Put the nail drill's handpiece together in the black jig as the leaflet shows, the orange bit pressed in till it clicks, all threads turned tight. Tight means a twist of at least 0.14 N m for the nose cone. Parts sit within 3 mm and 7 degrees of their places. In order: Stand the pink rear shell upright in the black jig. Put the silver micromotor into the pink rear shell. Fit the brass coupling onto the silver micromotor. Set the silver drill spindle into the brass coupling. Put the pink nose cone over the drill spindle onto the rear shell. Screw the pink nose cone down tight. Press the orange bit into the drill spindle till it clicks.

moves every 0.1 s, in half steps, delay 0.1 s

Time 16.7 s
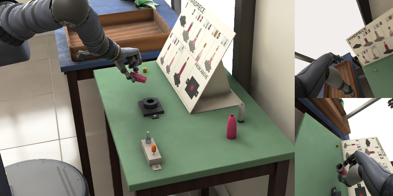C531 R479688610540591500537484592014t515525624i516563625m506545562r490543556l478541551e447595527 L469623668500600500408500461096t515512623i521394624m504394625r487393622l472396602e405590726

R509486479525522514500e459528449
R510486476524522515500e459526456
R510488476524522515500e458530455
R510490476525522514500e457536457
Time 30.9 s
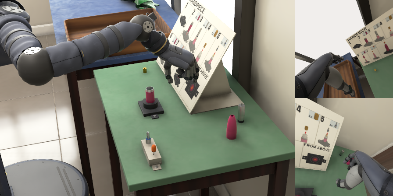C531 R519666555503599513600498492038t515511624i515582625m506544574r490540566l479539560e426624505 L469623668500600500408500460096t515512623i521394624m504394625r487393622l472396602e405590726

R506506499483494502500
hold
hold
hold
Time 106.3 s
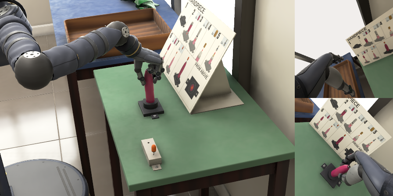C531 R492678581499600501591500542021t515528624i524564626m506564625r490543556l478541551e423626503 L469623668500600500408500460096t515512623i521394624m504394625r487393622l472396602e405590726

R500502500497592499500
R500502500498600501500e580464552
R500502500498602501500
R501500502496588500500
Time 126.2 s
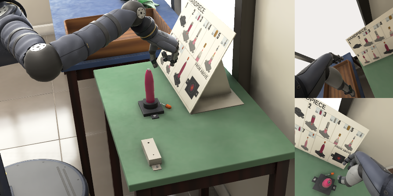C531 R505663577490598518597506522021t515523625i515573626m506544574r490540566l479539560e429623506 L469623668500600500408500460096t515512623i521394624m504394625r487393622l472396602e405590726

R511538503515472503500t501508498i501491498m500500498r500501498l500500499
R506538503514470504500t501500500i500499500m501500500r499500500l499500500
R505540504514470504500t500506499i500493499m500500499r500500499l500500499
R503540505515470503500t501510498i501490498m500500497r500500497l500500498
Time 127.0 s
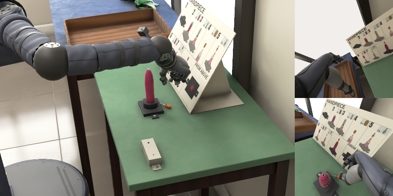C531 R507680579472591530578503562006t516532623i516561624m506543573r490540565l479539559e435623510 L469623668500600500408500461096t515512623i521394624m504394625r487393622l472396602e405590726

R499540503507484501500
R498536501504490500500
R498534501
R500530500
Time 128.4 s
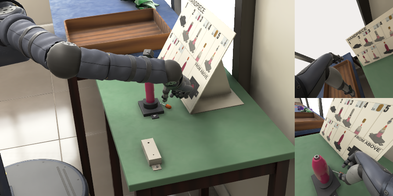C531 R507695580467589532569500572009t515530624i515564625m506543574r490540566l478539560e441626514 L469623668500600500408500460096t515512623i521394624m504394625r487393622l472396602e405590726

R498526501501500502500
R498522501
R500518500
R500512500
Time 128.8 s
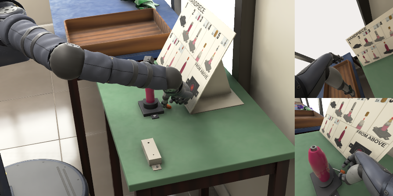C531 R507701580466588532569500572009t515530624i515564625m506543574r490540566l478539560e443627516 L469623668500600500408500460096t515512623i521394624m504394625r487393622l472396602e405590726

R500510500
R498506501t500498500
hold
hold
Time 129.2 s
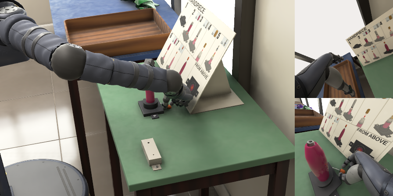C531 R507702580466589532569500572009t515530624i515564625m506543574r490540566l478539560e443628516 L469623668500600500408500460096t515512623i521394624m504394625r487393622l472396602e405590726

hold
Rt500503500i500496500
hold
Rt500504500i501495500
Rt500504500i501496500
R500502500i500497500
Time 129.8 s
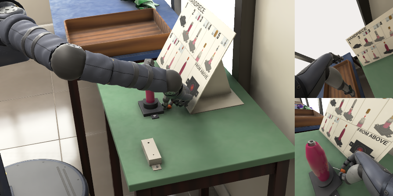C531 R507702580466589532569500572005t515532624i516560625m506543574r490540566l478539560e443628516 L469623668500600500408500460096t515512623i521394624m504394625r487393622l472396602e405590726

Rt500502499i500497499
Rt500508498i501491497m500500498r500500498l501500498
Rt501514495i503486494m500500497r500500497
Rt501516494i503485494m500500497l501500497
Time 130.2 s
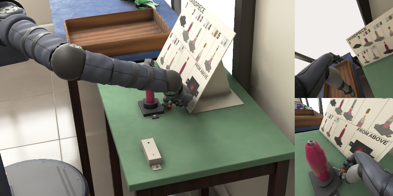C531 R507702580466589532569500572002t516534624i516557625m506543574r490540565l479539559e443628516 L469623668500600500408500460096t515512623i521394624m504394625r487393622l472396602e405590726

Rt500517494m500500497r500500497l501500497
Rt500511497i501491497m500500497r500500497
Rt499506499i500495499m500500497r500500497l500500498
Rt500508498i500493498m500500497r500500497l500500498
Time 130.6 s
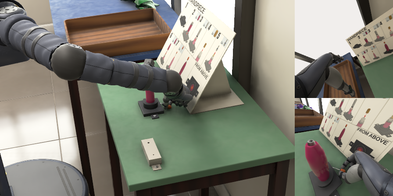C531 R507703580466589532569500572000t516535624i517556625m506544570r490540561l479539556e443628516 L469623668500600500408500460096t515512623i521394624m504394625r487393622l472396602e405590726

Rt500510497i501490497m500500497l500500498
Rt501511496i502489496m500500497r500501497l500501498
Rt500513495i502488495m500500497l500501498
Rt501514495i502487495m500500497
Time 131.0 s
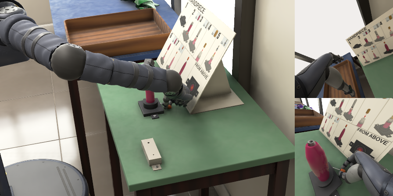C531 R507702580466589532569500572000t516535624i516557625m507544566r491540558l479539553e443628516 L469623668500600500408500460096t515512623i521394624m504394625r487393622l472396602e405590726

Rt500511496i501490496m500501498r499501499l500501499
R500502500t500509497i501492497
Rt500507498i501494498m500501499r499501499l500501499
Rt500506498i501495498r500502499
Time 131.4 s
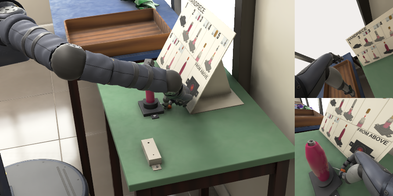C531 R507703580466589532569500572001t516535624i516557625m507545563r490541557l478541552e443628516 L469623668500600500408500460096t515512623i521394624m504394625r487393622l472396602e405590726

Rt500505499m500500501r500501500l500501500
Rt500504499i501495499r500501501l500500501
Ri500496499m500499502r500500502l501500502
Rm500499502l501499502
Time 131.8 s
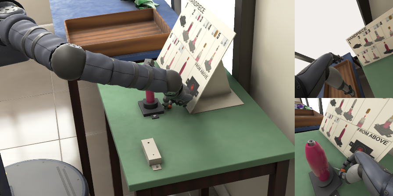C531 R507703580466589532569500572002t516535624i516557625m507545564r490543557l478541552e443628516 L469623668500600500408500460096t515512623i521394624m504394625r487393622l472396602e405590726

Rt499503499m500499502r500499502
Rm500500502
Rl500500501
Rr500500501
Ri500497499m500500501
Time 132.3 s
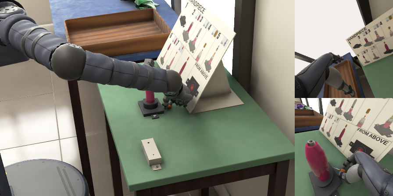C531 R507703580466589532569500572002t516534624i516557625m507544567r490542560l478541554e443628516 L469623668500600500408500460096t515512623i521394624m504394625r487393622l472396602e405590726

Rt500507498i501493498
Rt500510497i502490496m500500499r500500498l500500499
Rm500500497l500501498
R500500500t500511497r500501497
R500496500t500510497i501491497m500501498l500501498
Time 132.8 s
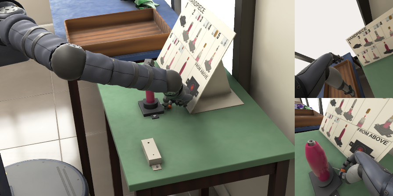C531 R507703580466589532569500572001t516534624i517556625m507544565r490542558l478541553e443628516 L469623668500600500408500460096t515512623i521394624m504394625r487393622l472396602e405590726

R500492500t500509498i501493498m500501498
R503486501t500505499i500496499
R503478501t500504499i500496499m500500501r500500501l501499501
R503472501m500499502l501499502
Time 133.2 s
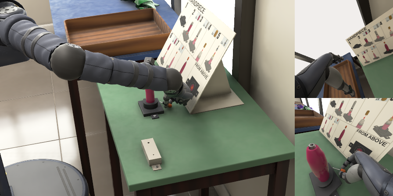C531 R507701580466589532569500572002t515535624i516557625m507545563r490543557l478542551e443627516 L469623668500600500408500460096t515512623i521394624m504394625r487393622l472396602e405590726

R500470500m500499503r500499502
R498472501
R500476500
R500484500
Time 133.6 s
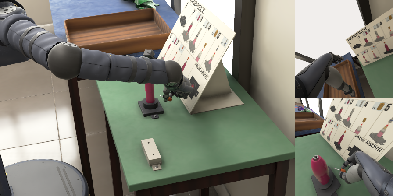C531 R508694581466589532569500572002t515534624i516558625m507544566r490542559l478541553e442626515 L469623668500600500408500460096t515512623i521394624m504394625r487393622l472396602e405590726

hold
hold
hold
R498488501499498494500
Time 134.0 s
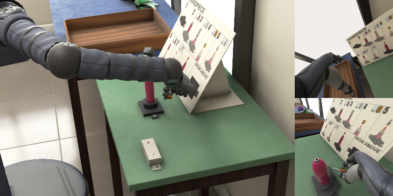C531 R508693580466589532569500572002t515534624i516558625m507544566r490542559l478541553e441626514 L469623668500600500408500460096t515512623i521394624m504394625r487393622l472396602e405590726

R498476501496496488500
R496464502495492482500
R494456501493490479500
R492452502492488472500
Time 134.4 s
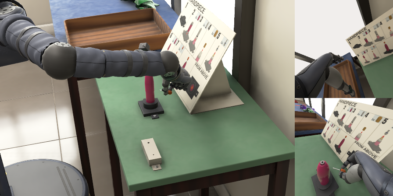C531 R507687581474592528566495575002t515534624i516558625m507544566r490542559l478541553e439625512 L469623668500600500408500460096t515512623i521394624m504394625r487393622l472396602e405590726

R492450502491486471500
R490448503490484469500
R489446501490486469500
R488448502490486469500
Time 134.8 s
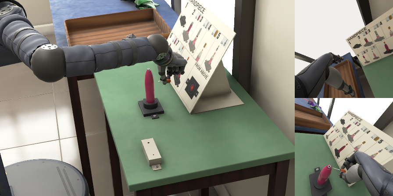C531 R506676581494598520555487582002t515534624i516558625m507544566r490542559l478541553e433624508 L469623668500600500408500460096t515512623i521394624m504394625r487393622l472396602e405590726

R485452501490486469500
R483456502490484469500
R483458502491484471500
R480462501491486471500
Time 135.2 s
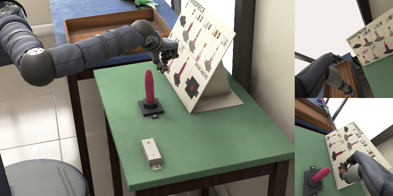C531 R504666581516598513542482589002t515534624i516558625m507544566r490542559l478541553e426625505 L469623668500600500408500460096t515512623i521394624m504394625r487393622l472396602e405590726

R480466501490486469500
R479468502490486469500t502504499r500500501l500500501
R478472501491486471500
R478476501490484469500e468518490
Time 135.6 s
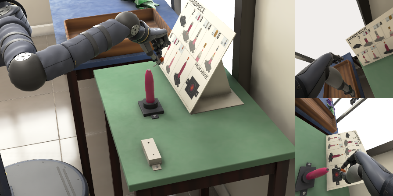C531 R500658581537592508528480594002t516534624i516557625m507544566r490542559l478541554e420626502 L469623668500600500408500460096t515512623i521394624m504394625r487393622l472396602e405590726

R476480502490484469500e468522490
R476484502492486468500
R476488502491486471500
R475494500491486471500
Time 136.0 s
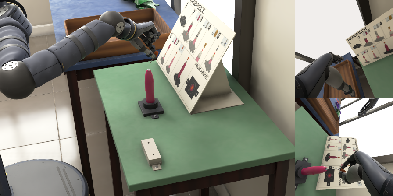C531 R496654581557582508513482598002t516534624i516557625m507544566r490542560l478541554e413630499 L469623668500600500408500460096t515512623i521394624m504394625r487393622l472396602e405590726

R476498502490486469500
R478506501490486469500t499504499
R479510500491484471500
R484512500491486471500
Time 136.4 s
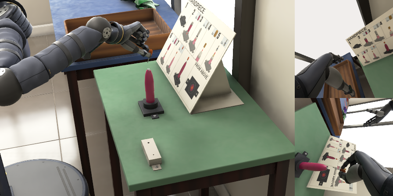C531 R492653581574567509498488599002t516534624i516557625m507544566r490542560l478541554e404634498 L469623668500600500408500460096t515512623i521394624m504394625r487393622l472396602e405590726

R488514499492488472500
R493516499493490479500
R496514500494492485500
R497512499497494490500
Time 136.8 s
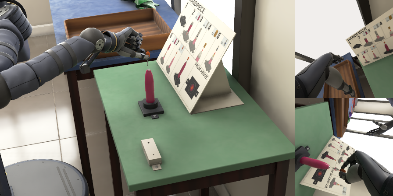C531 R490656581584552513488495599002t515534624i516557625m507544566r490542560l478541554e397636497 L469623668500600500408500460096t515512623i521394624m504394625r487393622l472396602e405590726

R500508500499498494500
R500506500
hold
hold
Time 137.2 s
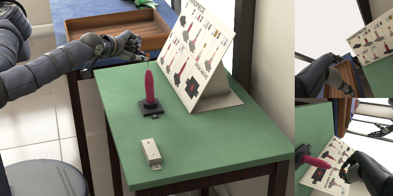C531 R490657581586549513486497599002t515534624i516557625m507544566r490542560l478541554e396637497 L469623668500600500408500460096t515512623i521394624m504394625r487393622l472396602e405590726

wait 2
R501500502
hold
R503502501
R500504500
R500504500
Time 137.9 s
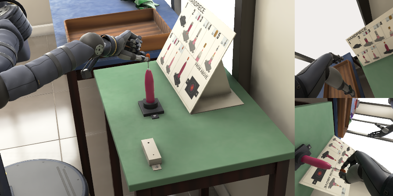C531 R490658581586549513486497599002t515534624i516557625m507544566r490542560l478541554e396636497 L469623668500600500408500460096t515512623i521394624m504394625r487393622l472396602e405590726

R500504500
R500506500
R500506500e497506499
Re497508499
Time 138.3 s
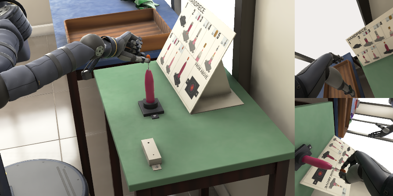C531 R490659581586549513486497599002t515534624i516557625m507544566r490542560l478541554e396636497 L469623668500600500408500460096t515512623i521394624m504394625r487393622l472396602e405590726

hold
hold
hold
R498500501
R497502499
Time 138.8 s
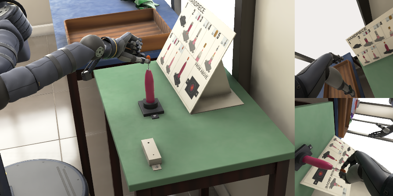C531 R490659581586549513486497599002t515534624i516557625m507544566r490542560l478541554e396637497 L469623668500600500408500460096t515512623i521394624m504394625r487393622l472396602e405590726

R497504499t502505499i501496499
R498506501
R500508500
R500508500
